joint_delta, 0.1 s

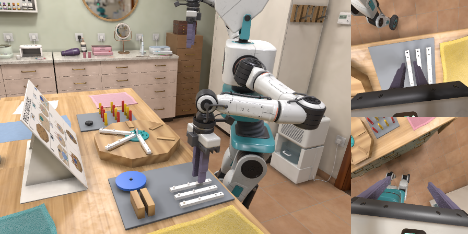R joints 153 38 -111 102 -39 101 -121, 329 -174 1250, 0 0 -100, 0 -100 0, 128. L joints 105 125 -101 119 83 -94 28, 190 556 927, 1 0 -100, -56 83 0, 27. Torso joints 384. Base. Camera 158 1313 1442, 14 -91 -38, -98 -17 5

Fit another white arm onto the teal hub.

L498498491498496510501500
